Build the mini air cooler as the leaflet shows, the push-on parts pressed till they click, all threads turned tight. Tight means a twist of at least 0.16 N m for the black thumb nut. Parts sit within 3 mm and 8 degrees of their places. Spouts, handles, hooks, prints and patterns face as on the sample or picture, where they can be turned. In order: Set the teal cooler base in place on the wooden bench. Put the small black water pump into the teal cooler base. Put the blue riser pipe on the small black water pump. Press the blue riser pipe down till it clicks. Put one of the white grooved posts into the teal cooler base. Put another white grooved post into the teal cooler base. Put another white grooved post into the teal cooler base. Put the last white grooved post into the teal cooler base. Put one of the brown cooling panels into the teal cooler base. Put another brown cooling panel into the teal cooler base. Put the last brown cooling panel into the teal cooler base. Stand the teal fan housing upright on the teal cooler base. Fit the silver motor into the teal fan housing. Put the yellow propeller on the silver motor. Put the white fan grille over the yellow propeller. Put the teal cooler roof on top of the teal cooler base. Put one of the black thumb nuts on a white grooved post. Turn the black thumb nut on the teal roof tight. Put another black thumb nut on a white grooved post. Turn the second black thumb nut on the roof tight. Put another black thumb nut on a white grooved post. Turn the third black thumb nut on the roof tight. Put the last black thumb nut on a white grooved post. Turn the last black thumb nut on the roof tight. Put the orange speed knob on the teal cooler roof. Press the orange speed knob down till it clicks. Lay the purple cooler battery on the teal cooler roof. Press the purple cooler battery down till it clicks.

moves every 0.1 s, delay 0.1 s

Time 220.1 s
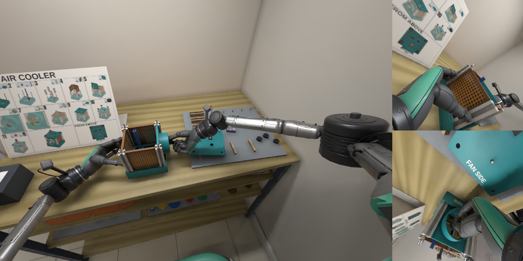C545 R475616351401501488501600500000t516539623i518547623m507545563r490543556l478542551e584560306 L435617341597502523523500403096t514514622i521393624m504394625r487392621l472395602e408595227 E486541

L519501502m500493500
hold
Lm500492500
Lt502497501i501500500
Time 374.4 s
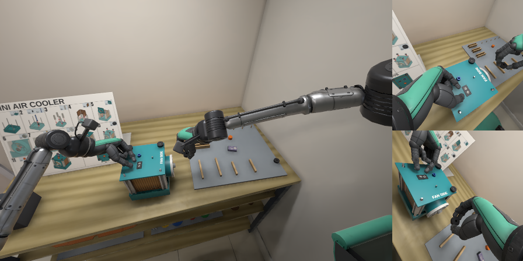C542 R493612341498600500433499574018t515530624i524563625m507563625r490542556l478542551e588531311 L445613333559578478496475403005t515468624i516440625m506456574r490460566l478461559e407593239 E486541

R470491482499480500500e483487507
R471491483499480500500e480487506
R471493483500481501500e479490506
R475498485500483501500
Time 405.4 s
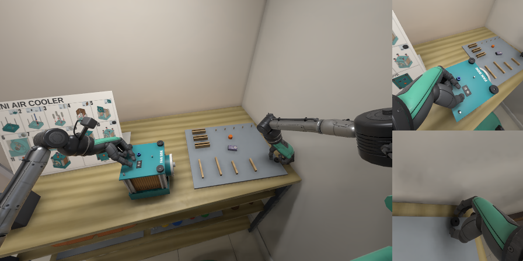C542 R599647362501600499594499467037t515521624i524572626m506573626r490540566l479539560e596552305 L446612332559578478497475403005t515468625i516440625m506456574r490460566l478461559e406592239 E486541

Rt500505500i500494500m500494500
Rt500504500i500494500m500494500
Rt500504500i500494500m500494500
Rt500504500i500494499m500494499
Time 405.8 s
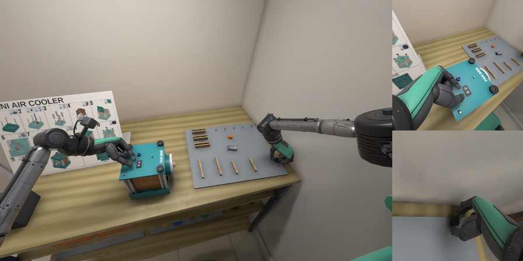C542 R599647362501600499594499466023t515527624i524565626m506565626r490540566l479539560e596552305 L446612332559578478497475403005t515468625i516440625m506456574r490460566l478461559e406592239 E486541

Rt500501500i500498499m500499499
Rt501507498i499496499m500497498r500501499l500500499 Li493467500
Rt502514496i498494498m500495497r500500497l500500498
Rt502519494i498491497m500492497l501500497
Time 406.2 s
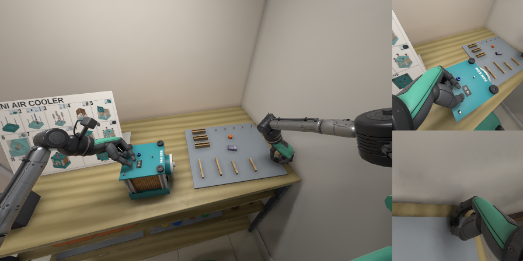C542 R599647362501600499594499466021t515526625i524562625m506562625r490540566l479539560e596552305 L446612332559578478497475403005t515468625i516439625m506456574r490460566l478461559e406592239 E486541

R499498502t502517495r500500497
R499492502r500500497l501500497 Li492467501
R499487502m499492497r500500497
R499485502t501517495r500500497l500500498
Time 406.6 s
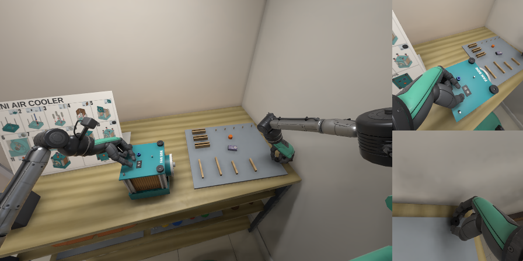C543 R599646362501600499594499466018t515529624i524562625m507562625r491540562l480539556e596551304 L446612332559578478496475403006t515468625i516439624m506456574r490460566l478461559e406592239 E486541

R500488502r500500497l500500498 Li493468501
R500494502
Rr499501498l500501498
Li493469502
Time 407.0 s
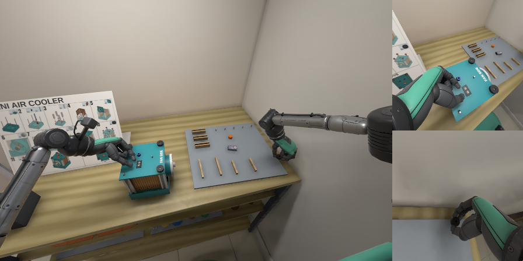C542 R599641362501600500594499466018t515529624i524562625m506561625r491540559l479539553e599549303 L446612332559578478497475403006t515468625i516439624m506456574r490460566l478461559e406592239 E486541

hold
R498500502r500501499l500501499
R496500502500498500500 L500516498i493469501
R493499502500496500500 L500515498
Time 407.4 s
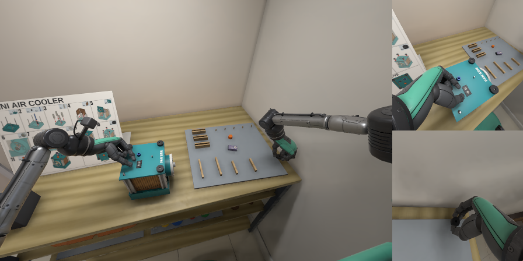C542 R599641362501600499594499467018t515529624i524562625m506561625r490541557l479540552e599549303 L446612332559578478497475403005t515468625i516440625m506456574r490460566l478461559e406592239 E486541

R487498502500491500500r500501499l500501499 L500510499i493468501
R480496501500487500500 L500505499i493468500
R474494501499483500500 L500497500
R471493500499481500500r499502499 L500490503499502501500
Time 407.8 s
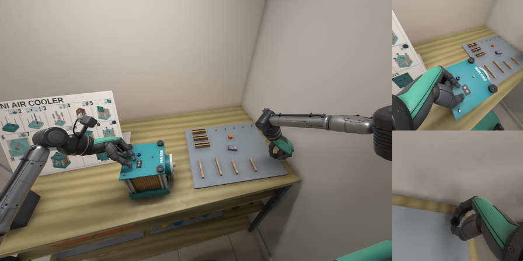C543 R593639361501600500598499480018t515529624i524562625m506561625r490542556l478542551e600548302 L446611332559577476496473404009t515468625i514433626m506456574r490460566l478461559e406592239 E486541

R470492500500480500500 L500487505500505500500i495481499
R470492499500479501500e502491500 L500486507501508498500i497496500
R470492499500479501500 L500489508502512497500i500514501
R470492498500479501500 L500495509503515496500i503525500
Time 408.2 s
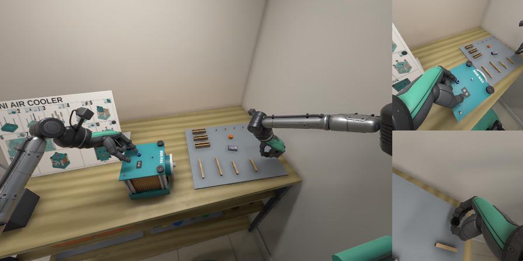C543 R581636360500600499600500508018t515529624i524562625m506561625r489543556l478542550e601545301 L446605333558577472489474404020t515469624i512410627m506456574r490460566l478461559e406590242 E486541

R469492498500479501500 L500500510503518496500i503523498
R470492499500479501500 L500502511503519496500i502514498
R470492499500479500500 L500503512504519496500
R470492499500480500500 L500503512504518496500
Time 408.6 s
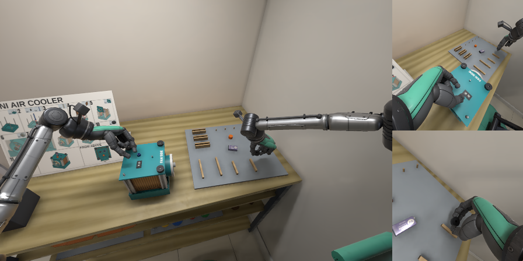C543 R569633360500600499593501537018t515529624i524562625m506561625r489543556l478542550e601543301 L446605336554575461464479409007t515468625i515436626m507457574r490460566l478461559e408587251 E486541

R469492498500480501500e497494503 L500502511504518496500
R469492498500479501500e497493503 L500502510504518496500
R470492498500479501500e497494503 L500506509504516496500
R470492499500479501500e498496502 L500510508503514496500
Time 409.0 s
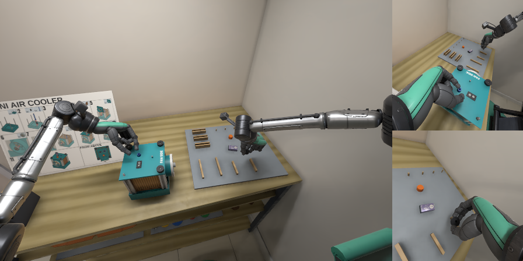C543 R558630359499600499581501559018t515529624i524562625m506561625r489543556l478542550e600541303 L445606340548574453443485419006t515468624i515437626m507457574r490460566l478461559e412581262 E486541

R470492499500479501500e496496503 L500514506502511498500
R470491499500479500500 L500515504502507499500
R470492498500479500500 L499514501501503500500
R469491498500480501500 L500512500500501500500
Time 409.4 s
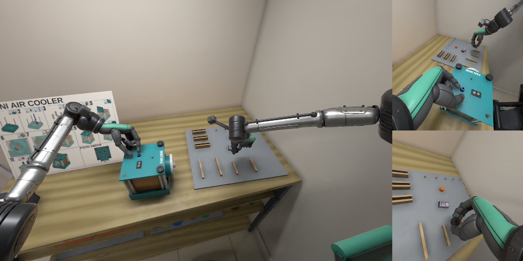C543 R546627359499600498561502580018t515529624i524562625m506561625r489543556l478542550e599539304 L445611342543574448431490429006t515468624i515437626m507457574r490460566l478461559e416577269 E486541

R469491498500480501500 L499509499
R469492499500479501500 L499510499
R469493500500479501500e495493504
R469492500500479501500
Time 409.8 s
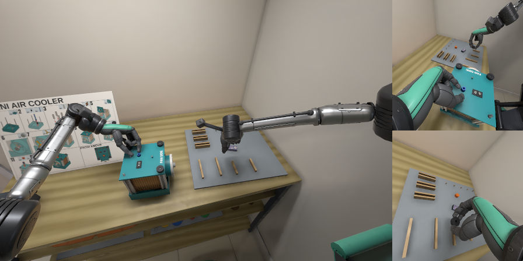C543 R532623358499600498532502595018t515529624i524562625m506561625r489543556l478542550e597538306 L445613344543574449430492429005t515468624i516440625m506457574r490460565l478461559e417576271 E486541

R469491499500479500500 Li498496501
R469491499500479501500 L498509497
R469492497500480501500
R470492495499480501500 Li497495501
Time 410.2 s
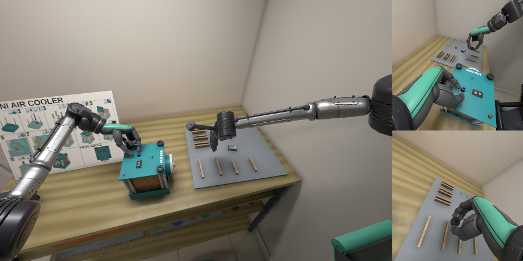C543 R520619357499600498503502600018t515529624i524562625m506561625r489543556l478542550e594536307 L445612344543574449430492429005t515468625i516440625m506457574r490460565l478461559e417576271 E486541

R471492492499479500500 Li497494501r500499502
R472491490500479500500e495491503
R472492488500479501500
R472492487500479501500t500517495m500493498 Li497494502r499500502
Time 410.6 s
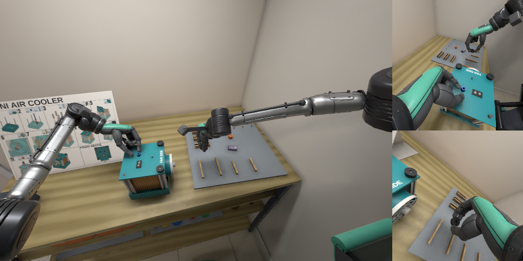C543 R510616354500600497478503598018t515529624i524562625m506561625r489543556l478542550e591534309 L445612343543574449430492429005t515468624i516440625m506456574r490460566l478461559e416576271 E486541

R472493488500479501500 Li497493502
R472492488500480501500
R472492488500480500500
R472492488500479500500e489491505
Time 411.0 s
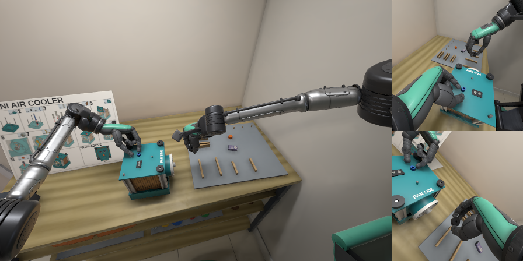C543 R498613348499600497448502586018t513529624i524562625m506562626r489543556l478542550e588532310 L445612344543574449430492429005t515468624i516439625m506456574r489460567l478461559e416576271 E486541

R472492488499479501500e485490506 Li497492501
R473492488499479501500t503516495 Li496492501
R472492488499479501500 Li496491501r501500500
R472491488500479501500
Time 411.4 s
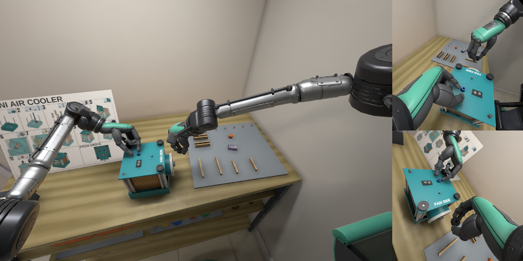C543 R487609342500600497426502567018t513529624i524562625m506562626r489543556l478542550e583528312 L445611343543574449430492429005t515468624i516439625m506456574r489460567l478461559e416576271 E486541

R472492488500480500500 Li496491502
R472492487500480500500 Li496490502
R471492488500479501500e480495505
R472492488500479501500
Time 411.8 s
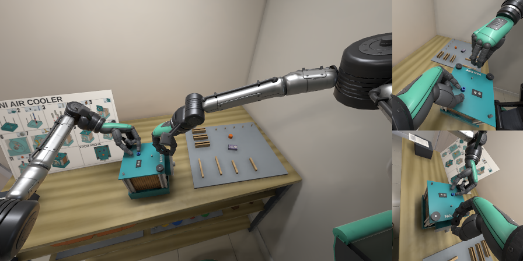C543 R476605337501600497410502543018t514529624i524562625m506562626r489543556l478542550e576526315 L445611343543574449429492430005t515468625i516439625m506456574r490460566l478461559e416576271 E486541

R472491488500479501500 Li496489502
R472493487499479500500
R472493487500479500500 Li496489502
R472493488500479501500
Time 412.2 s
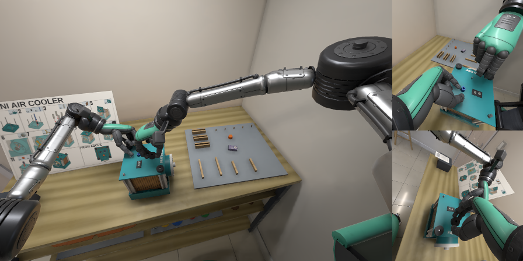C543 R465603332501600497401502515018t514529624i524562625m506562626r489543556l478542550e568527317 L445612344543574449429492430005t515468624i515439625m506456574r490460567l478461559e417576271 E486541

R473492488500479501500t503516495m500491496 Li496488502r499500499
R473492488500479501500
R472492488500479500500
R472493488500479500500e468510500
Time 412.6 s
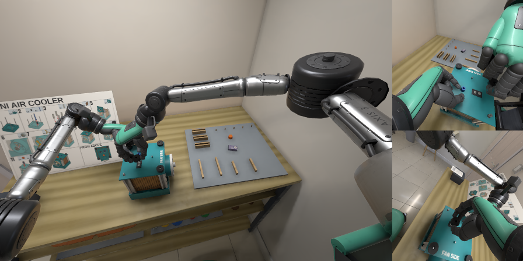C543 R456600327501600497401501490018t514529624i524562625m506562625r489543556l478542550e559533318 L445612343543574449429492430006t515468624i515439625m506456574r490460566l478461559e417576271 E486541

R475499489500481501500e470510499 Li496487501
R479507491500484501500e472512498 Lr501500500
R485518494499489500500
R490523498500493500500
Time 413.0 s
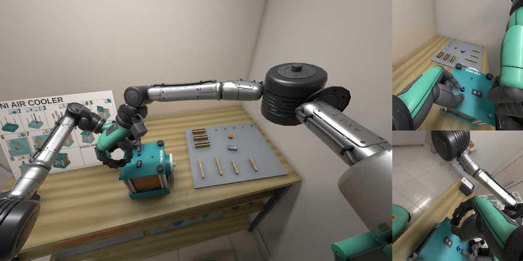C543 R445600321502600497407501462018t515529624i524562625m506562625r489543556l478542550e547537318 L445612343543574449429492430006t515468624i515438625m506456574r490460566l478461559e417576271 E486541

R495524500
R498519501500499500500 Lr500500501
R500511501 Li495487502
hold
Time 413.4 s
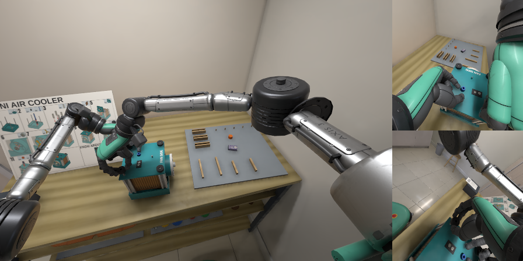C543 R443608321502600497409501458018t515529624i524562625m506562625r489543556l478542550e543543317 L445612343543574449429492430006t515468624i515438625m506456574r490460566l478461559e416576271 E486541

hold
Li495487502
Lr499501501
Li495486502
hold
R499500502
Li495486502
hold
Lr501500500
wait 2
L499511499r500499499
L499514499
L499515499
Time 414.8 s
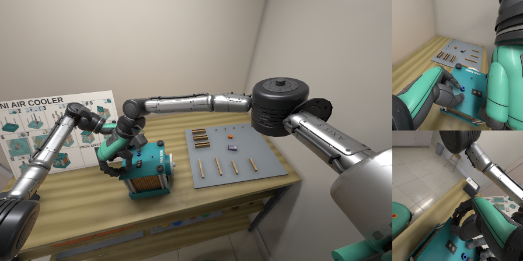C543 R443608321502600497409501458018t515529624i524562625m506562625r489543556l478542550e543544317 L445612343543574449429492430006t515468624i515438625m506456574r490460566l478461559e416576271 E486541

L499516499i495485502
hold
Li495484502
Lr500501501
Li495483502
hold
Li494482502
R499501502502500501500 L498517498
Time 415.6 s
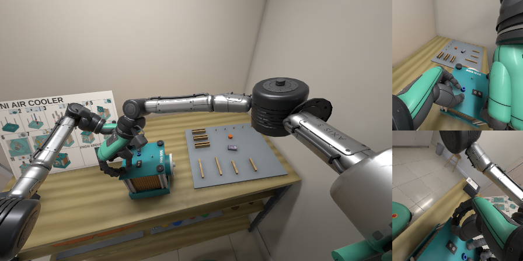C543 R443608321502600497409501458018t515529624i524562625m506562625r489543556l478542550e542544317 L445612344544574449429493429005t515468624i516440625m506456574r490460566l478461559e417576272 E486541

R500501502504499502500
R500501502503499502500 Li494481502
R499501503501500501500
Lr500500501
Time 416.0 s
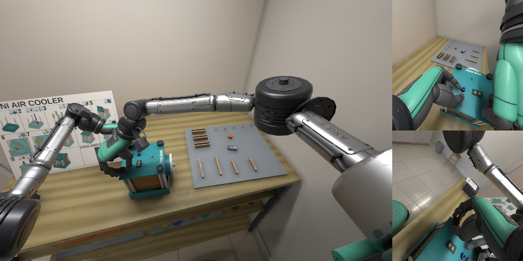C542 R443608321500600501410500457018t515529624i524562625m506562625r489543556l478542550e544543317 L445612344544574449429493430005t515468624i516439625m506456574r490460566l478461559e416576272 E486541

Li493480502
hold
Li493479502r499499501
R499502503
R499503504
hold
Li493479501
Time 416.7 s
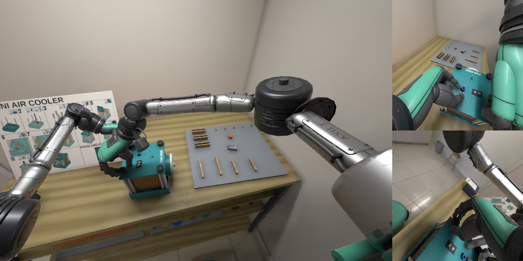C542 R443608321500600501409500458018t515529624i524562625m506562625r489543556l478542550e544543318 L445612344544574449429493430006t515468624i516439625m506456574r489459566l478461559e417576272 E486541

Lr501500500
hold
Li492479502
Li492478502
R498502503
R498503503
